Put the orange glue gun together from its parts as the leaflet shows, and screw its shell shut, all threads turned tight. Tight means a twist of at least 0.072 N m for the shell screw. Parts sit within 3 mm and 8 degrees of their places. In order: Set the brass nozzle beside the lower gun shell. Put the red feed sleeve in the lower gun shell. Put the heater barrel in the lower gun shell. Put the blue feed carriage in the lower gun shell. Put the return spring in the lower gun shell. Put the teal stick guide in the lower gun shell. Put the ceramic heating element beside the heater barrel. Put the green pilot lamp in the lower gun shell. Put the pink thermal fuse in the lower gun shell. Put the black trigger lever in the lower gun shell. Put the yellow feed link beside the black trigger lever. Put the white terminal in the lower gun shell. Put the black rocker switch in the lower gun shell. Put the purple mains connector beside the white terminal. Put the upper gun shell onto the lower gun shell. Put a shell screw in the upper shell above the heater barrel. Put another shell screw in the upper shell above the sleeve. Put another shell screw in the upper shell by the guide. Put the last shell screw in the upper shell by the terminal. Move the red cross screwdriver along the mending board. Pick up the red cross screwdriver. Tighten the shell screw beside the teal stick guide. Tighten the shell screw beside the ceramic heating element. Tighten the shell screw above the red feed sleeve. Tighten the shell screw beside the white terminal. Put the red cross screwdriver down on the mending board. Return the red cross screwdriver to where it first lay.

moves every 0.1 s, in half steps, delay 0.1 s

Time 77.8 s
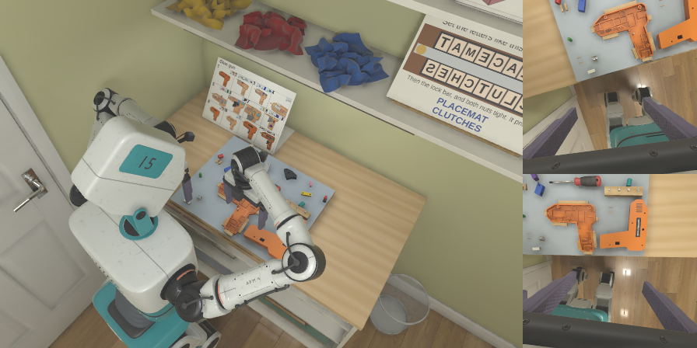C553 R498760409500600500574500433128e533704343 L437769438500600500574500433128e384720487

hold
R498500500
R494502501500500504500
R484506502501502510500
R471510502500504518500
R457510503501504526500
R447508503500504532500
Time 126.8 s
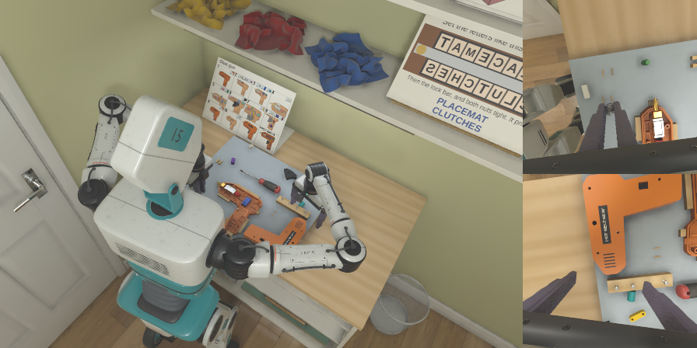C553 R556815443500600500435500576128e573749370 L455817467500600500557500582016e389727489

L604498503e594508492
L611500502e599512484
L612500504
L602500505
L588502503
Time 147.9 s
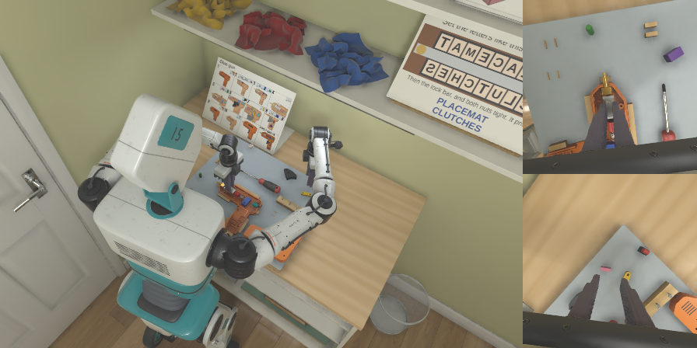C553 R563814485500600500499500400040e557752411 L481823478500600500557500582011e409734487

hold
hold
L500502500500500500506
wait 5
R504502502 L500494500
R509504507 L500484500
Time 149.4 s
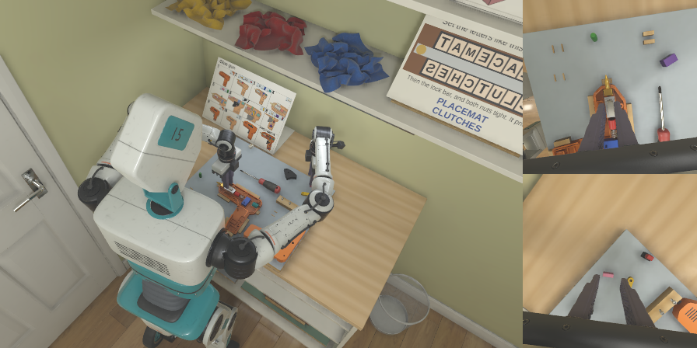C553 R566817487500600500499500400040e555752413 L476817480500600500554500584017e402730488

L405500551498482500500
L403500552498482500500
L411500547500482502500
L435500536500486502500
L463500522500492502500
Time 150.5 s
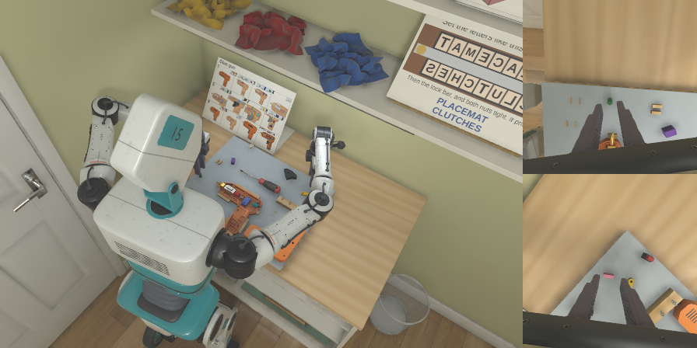C553 R566817488500600500499500400040e555752413 L449817495500600500537500593028e377730489

L500514500
L500528500
L500536502
L500532500
L500520500e504502500
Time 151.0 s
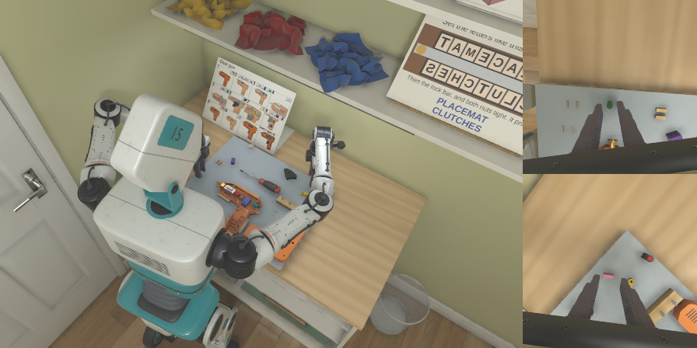C553 R566817488500600500499500400040e555752413 L449824495500600500537501593028e378733490

hold
hold
hold
L500500500500500500481
hold
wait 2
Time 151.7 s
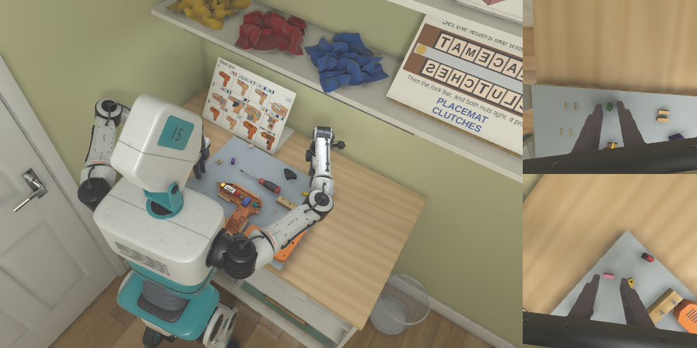C553 R566817488500600500499500400040e555752413 L449825495500600500537500593022e378733490

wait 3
L500500500500500500497
hold
hold
L502488500
L506476497500496500500
L522458489500482500500
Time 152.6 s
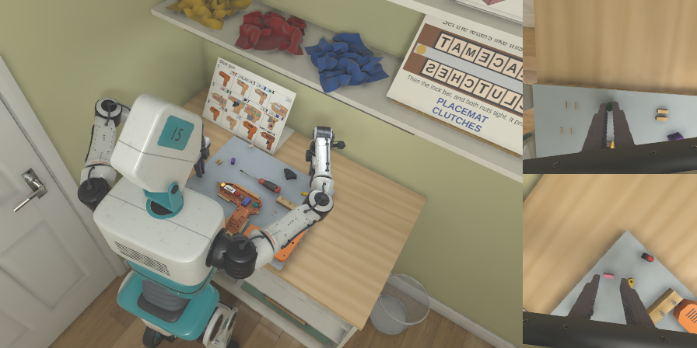C553 R566817488500600500499500400040e555752413 L449822495500600500536500593011e378732489

L543450479500464500500
L574464469500440500500
L600484458500420500500
L613498450500410500500
L615500448502408500500e618494478
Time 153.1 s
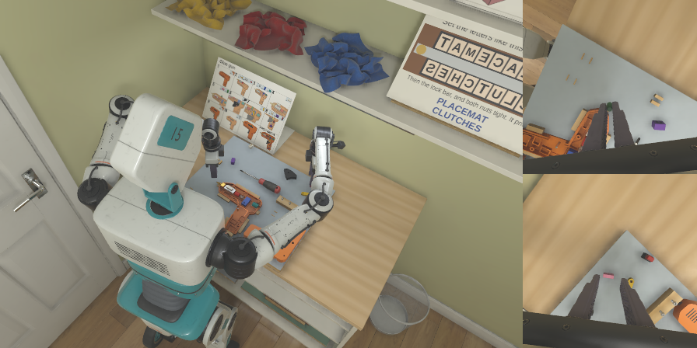C553 R566817488500600500499500400040e555752413 L471815486500600500478500597011e398728488

L613500450500408500500e615492468
L609500453500412498500
L587504463502430498500
L562508473502452498500
L532512488500474498500
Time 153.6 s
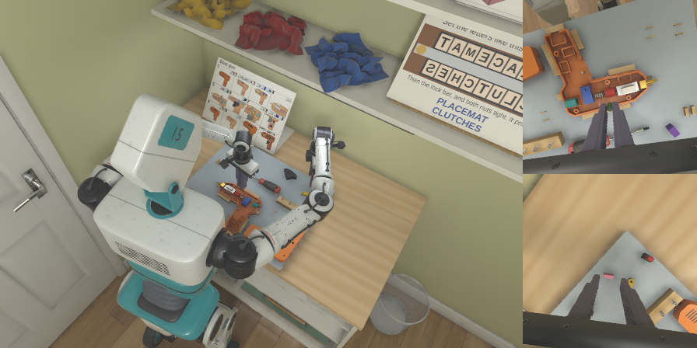C553 R566817487500600500499500400040e555752413 L496816474499600500420499560011e424728479

L510518497500490498500
L500514500
hold
hold
hold
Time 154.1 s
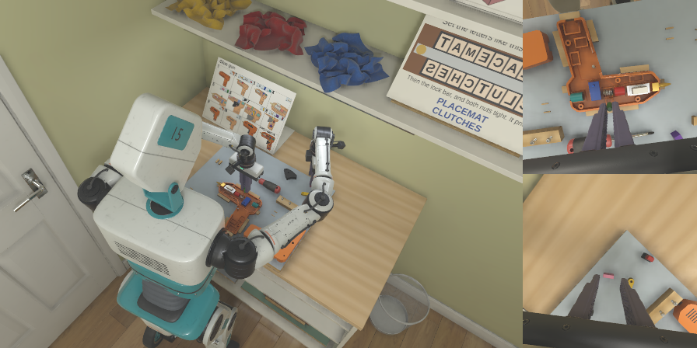C553 R566817487500600500499500400040e555752413 L497818474500600500417500556011e425729478

R498506504500502500500 L500510500
R497516506 L500518500
R498530504500502500500 L500520500
R500538502 L500516500
R500534500 L500514498
R500522500 L502512500
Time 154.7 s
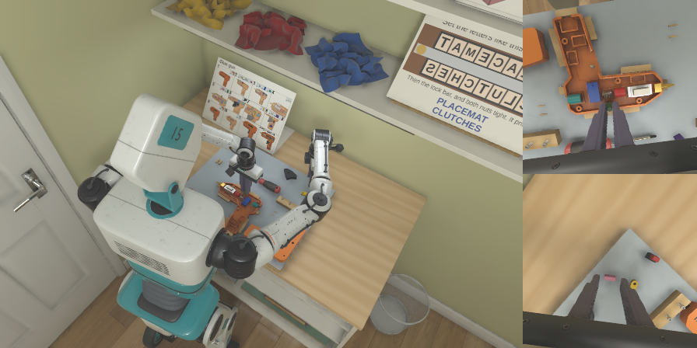C553 R565823488500600500498500400040e553756414 L497822474500600500418500557011e426732478

L500508500
L500506500
R500500500 L500504500
hold
R500500500500500500479
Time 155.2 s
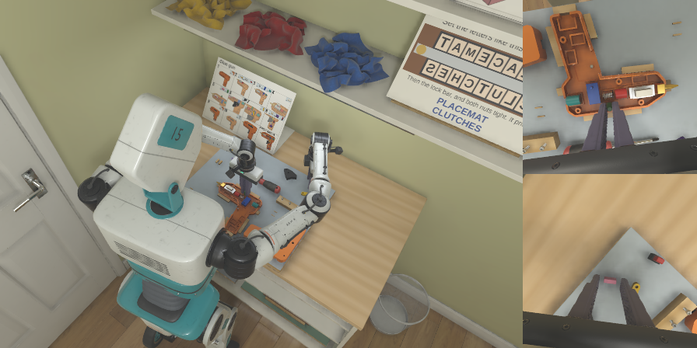C553 R565825488500600500498500400040e553756414 L497824473500600500418500557011e426733478

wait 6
R500500500500500500495
hold
hold
L500502500500500500507
hold
hold
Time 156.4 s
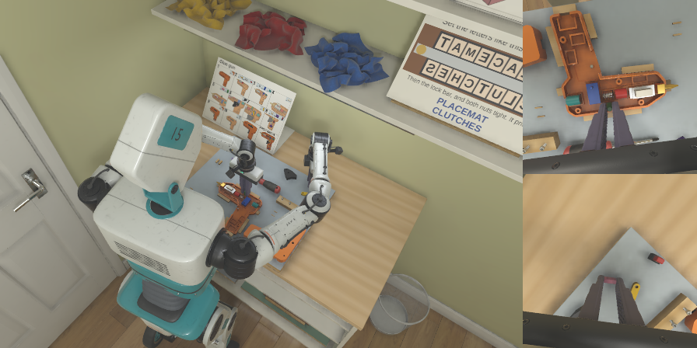C553 R565825488500600500498500400023e553756414 L497824473500600500418500557011e426733478

hold
hold
hold
L500494500
L500486500
R500494500 L498470502
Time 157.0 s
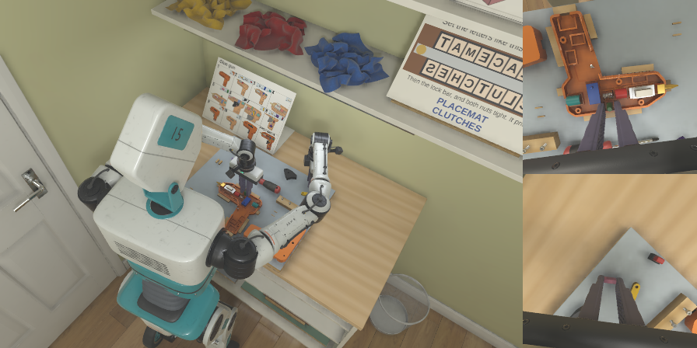C553 R565825488500600500498500400023e553756414 L497823473500600500418500557018e426732478

R500484500 L495456505500502500500
R488468499500496500500 L484456516498508500500
R467452494500490500500e514478488 L464474532498518500500
R435454488500480500500e518478482 L443490551500528500507
R404474482500468502500 L427498565500536500500
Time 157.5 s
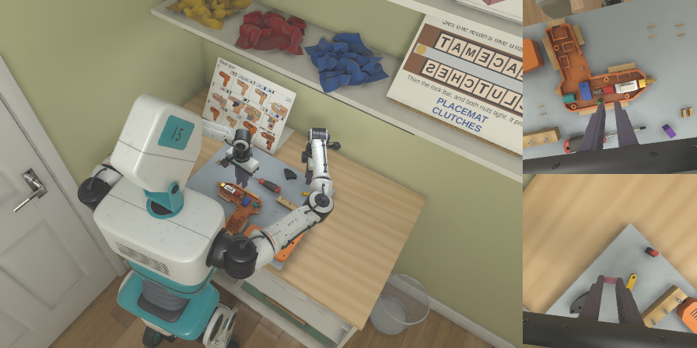C553 R558816487501600501506501400023e556752412 L490815480500600500425500567018e417727482

R384492477498462502500 L418500574500540500500
R378498477498462502500 L414500578500540502500
R374500478498460502500 L412500578500542502500
R374502476500460502500 L414502578500542500500
R374502476500460502500e479506524 L414502578500542500500
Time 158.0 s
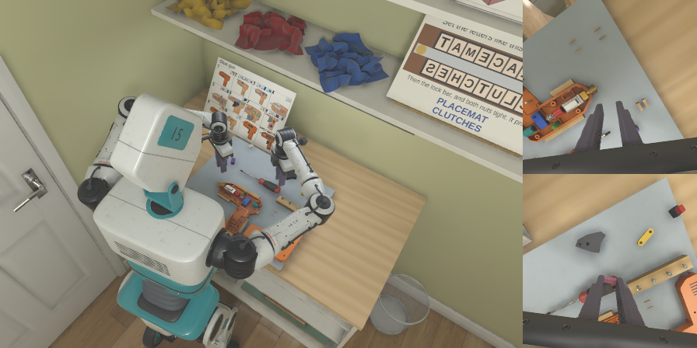C553 R525815481501600501541500409023e555755412 L467815501501600500456500590025e395729489

R374500478498460502500e472500531 L414500578500542502500
R374500478498460502500 L414500578500542502500
R376500476500460502500 L414500578500542500500e444506499
R380500477500460502500 L416500578502542500500
R386500480500462500500 L416498578502542500500
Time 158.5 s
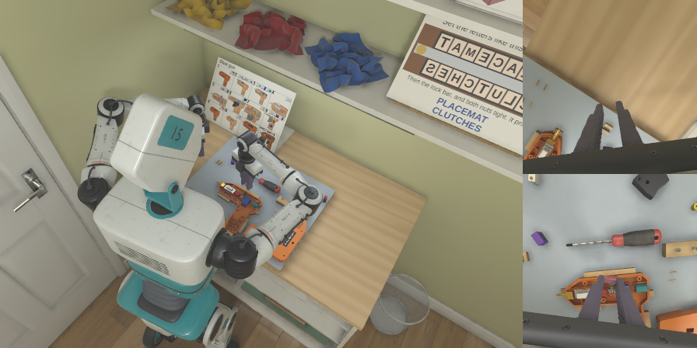C553 R492815475500600500572500431023e545756422 L444815523500600500494500600025e378732489

R407502482500470500500 L414500578500542500500
R441504489500482502500 L413500580500542500500
R470510494500490502500 L420502573502540502500
R490518499 L430500564502536502500
R498518500 L448500548502526500500
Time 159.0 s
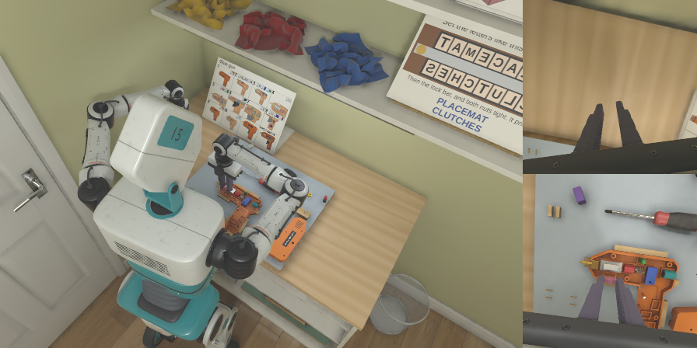C553 R477817473500600500583500444023e537758428 L422815543500600500531500595025e371736489

L468500528502516500500
L486500514
hold
hold
hold
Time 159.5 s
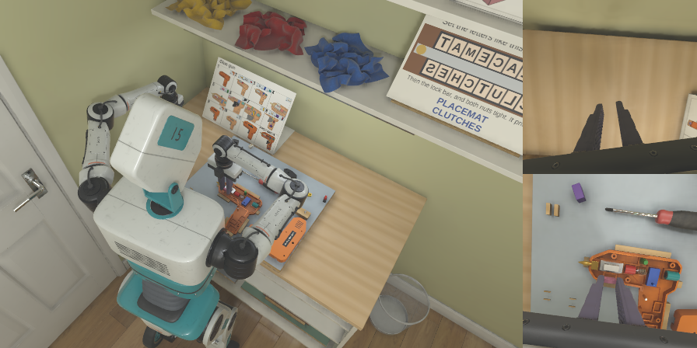C553 R477819473500600500583500444023e537758428 L417815547500600500537500593025e371737489

hold
hold
hold
L502498500
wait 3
R500510500
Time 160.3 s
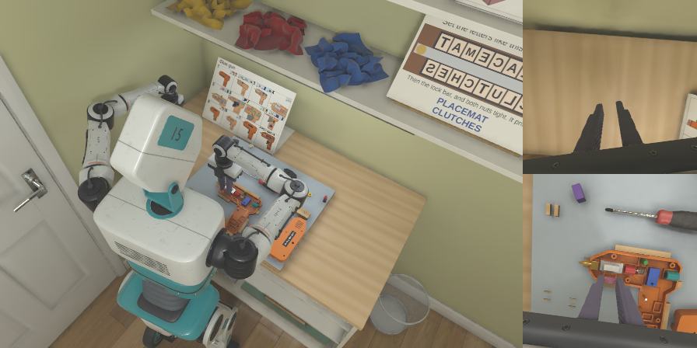C553 R477818473500600500583500444023e537758428 L418815547500600500537500593025e371737489

R500518500
R500520500
R500516500
R500514500
R500512500
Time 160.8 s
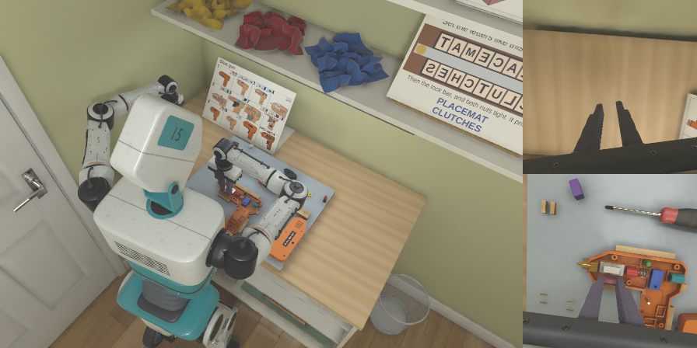C553 R477823473500600500583500444023e537761427 L418815547500600500537500593025e371737489

R500508500
R500504500
hold
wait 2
R500500500500500500510
R500500500500500500506
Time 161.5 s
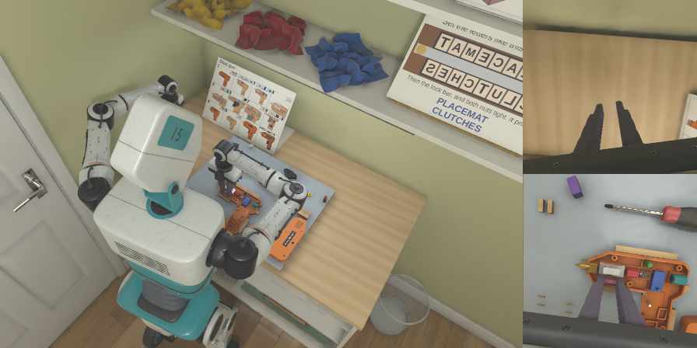C553 R477824473500600500583500444023e537761427 L418815547500600500537500593025e371737489

hold
hold
R500494500
R500484500e502486502
R500474500e501478504
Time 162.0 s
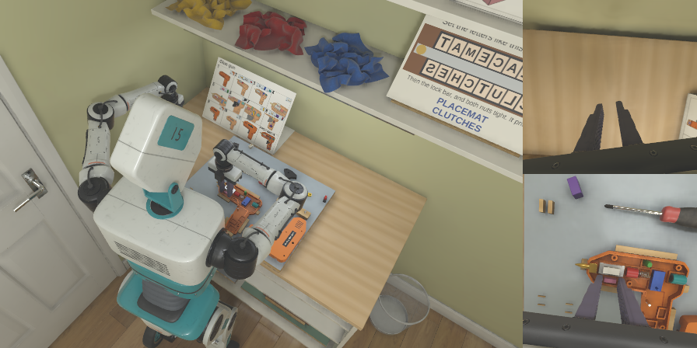C553 R477823473500600500583500444029e537760427 L418815547500600500537500593025e371737489

R504464502500496500500
R519468508500480500500
R542484517500458500500
R563496526498438500539
R576500534498424500500
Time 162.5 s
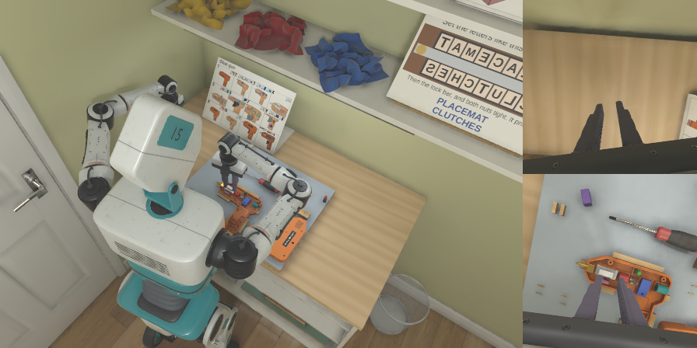C553 R485817476500600500595500470029e541755426 L418815547500600500537500593025e371737489

R584500539500416500500
R588500537502412500500
R588500537502410500500
R586500539500410500500e516484488
R586500539500412498500e509480495
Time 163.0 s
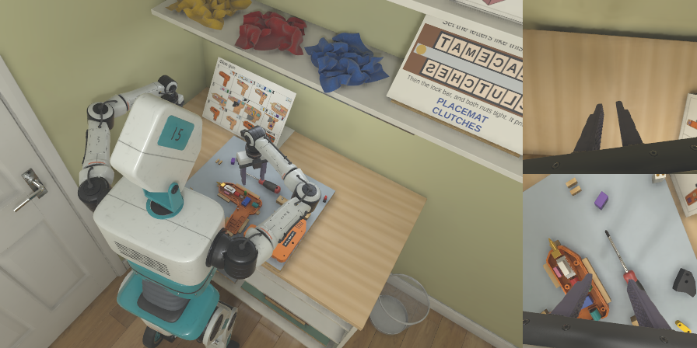C553 R509817486499600500587501548068e547753421 L418815547500600500537500593025e371737489

R588500537502412498500
R588500537502412500500
R586500539502412500500
R580500538502414498500
R574500533502420498500
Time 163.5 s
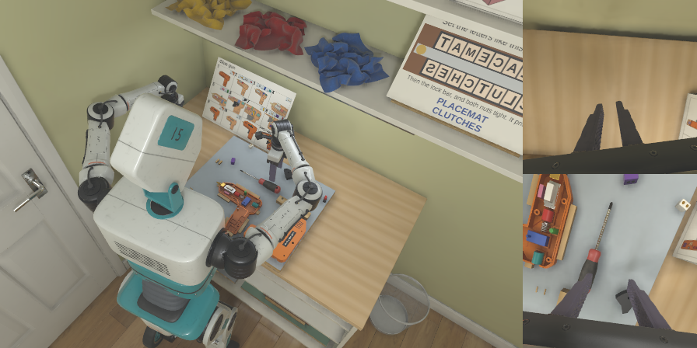C553 R532817496499600500525501597068e546750422 L418815547500600500537500593025e371737489

R559500526500438498500
R536500517500462498500
R515500508502482498500
hold
hold
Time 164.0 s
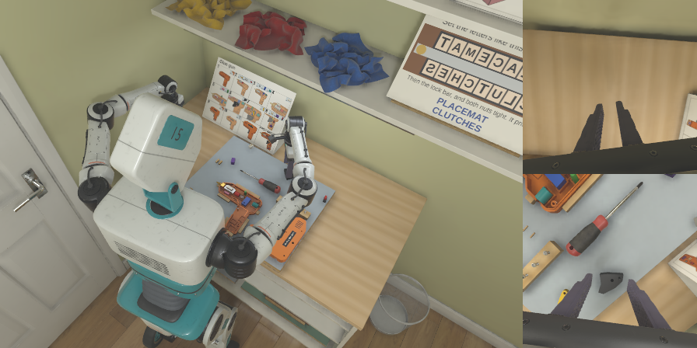C553 R541817500500600500493500600068e543750425 L418815547500600500537500593025e371737489

hold
hold
R498510504
R497520506500498500500
R495534505
R498544502
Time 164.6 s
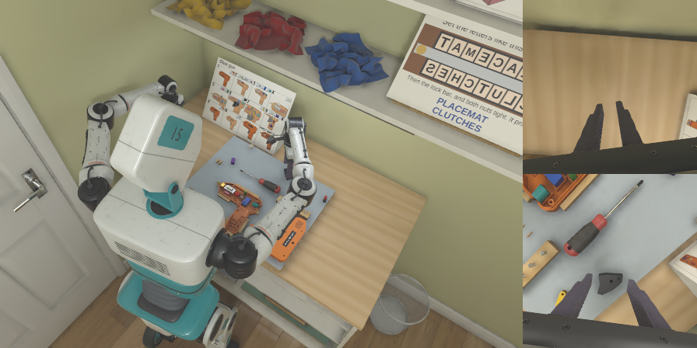C553 R541820501500600500492500600068e542752425 L418815547500600500537500593025e371737489

R500540500
R500526500
R500512500
hold
hold
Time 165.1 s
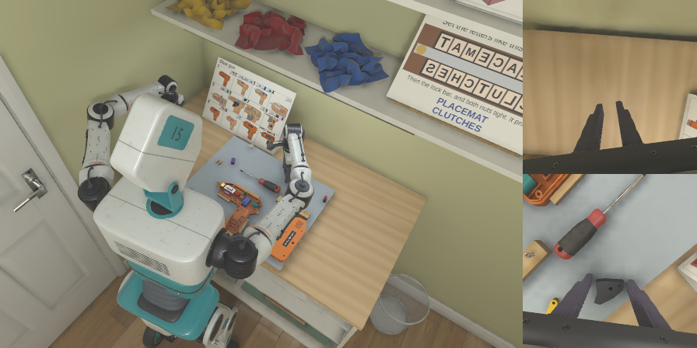C553 R541827501500600500492500600068e541755426 L418815547500600500537500593025e371737489

R500498500500500500479
hold
hold
hold
hold
hold
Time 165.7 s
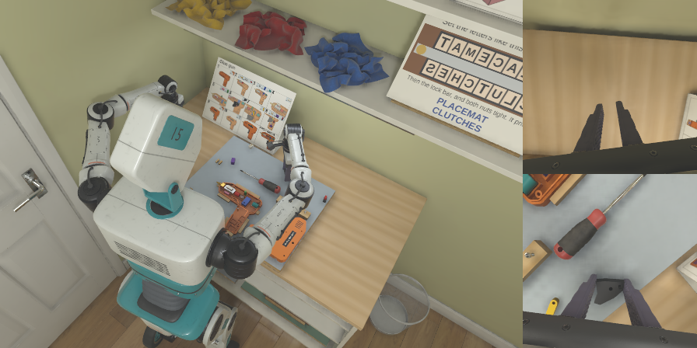C553 R541827501500600500492500600051e541755426 L418815547500600500537500593025e371737489

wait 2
R500490500
R498478498500504500500e506484499
R489460489500516500500e520476488
R475450477500532500500e528476483
R457464460498556500500e534488472
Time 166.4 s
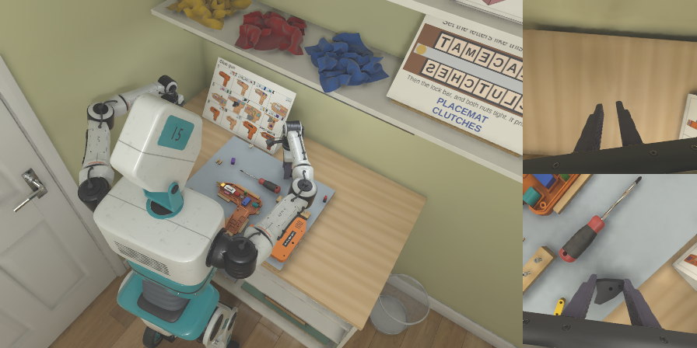C553 R538819498500600501504499600051e545751423 L418815547500600500537500593025e371737489

R442482448498574500500e534500468
R433496439498584502500e532504470
R431498437498588502500
R432500435498590502500
R431502437498590502500
